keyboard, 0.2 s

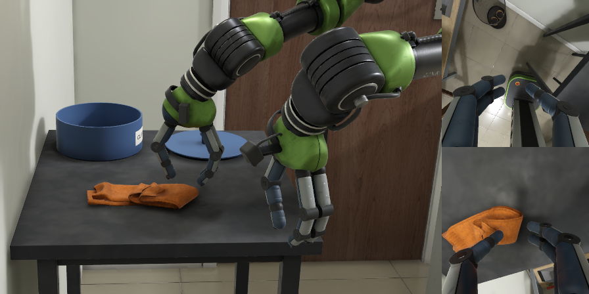R -38 466 1183, 0 100 0, 98 0 -19, 39, tips 0 -29 145, 12 28 146, -12 28 147. L 108 411 868, 0 100 0, -50 0 87, 33, tips 0 26 145, 12 -24 146, -12 -24 147. Base. Camera 523, 1 33 94, 100 -4 0

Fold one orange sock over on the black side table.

R> d1 f17 w1 x1
